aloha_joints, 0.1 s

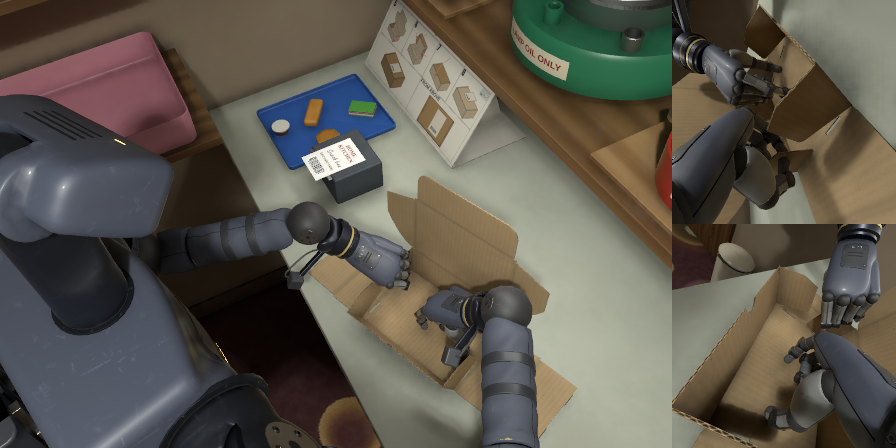R joints 37 29 -53 86 76 -68 -58, 477 -69 15, 1 0 -100, -6 100 0, 41, tips 13 10 124, 15 88 124, 6 43 75, -10 40 66, -21 39 60. L joints 12 25 -35 106 36 -52 -60, 505 72 37, 58 5 -82, -10 100 -1, 0, tips 17 -37 106, 19 -50 108, 7 -45 64, -10 -42 57, -22 -41 52. Torso joints 756. Base. Camera 42 -448 1064, 35 52 -78, 76 -65 -10
[0.218, 0.431, -0.610, 1.850, 0.629, -0.908, -1.045, 0.00, 0.017, -0.037, 0.106, 0.019, -0.050, 0.108, 0.007, -0.045, 0.064, -0.010, -0.042, 0.057, -0.022, -0.041, 0.052, 0.641, 0.498, -0.932, 1.494, 1.319, -1.180, -1.012, 0.43, 0.013, 0.010, 0.124, 0.015, 0.088, 0.124, 0.006, 0.043, 0.075, -0.010, 0.040, 0.066, -0.021, 0.039, 0.060, 0.756, 0.000, 0.000, 0.000]

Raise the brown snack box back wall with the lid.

[0.222, 0.426, -0.613, 1.833, 0.630, -0.905, -1.048, 0.00, 0.020, -0.055, 0.096, 0.023, -0.033, 0.095, 0.007, -0.045, 0.063, -0.010, -0.043, 0.056, -0.022, -0.041, 0.051, 0.631, 0.491, -0.935, 1.459, 1.323, -1.167, -1.044, 0.28, 0.013, 0.013, 0.124, 0.015, 0.084, 0.125, 0.006, 0.043, 0.075, -0.010, 0.040, 0.066, -0.021, 0.039, 0.059, 0.755, 0.000, 0.000, 0.000]
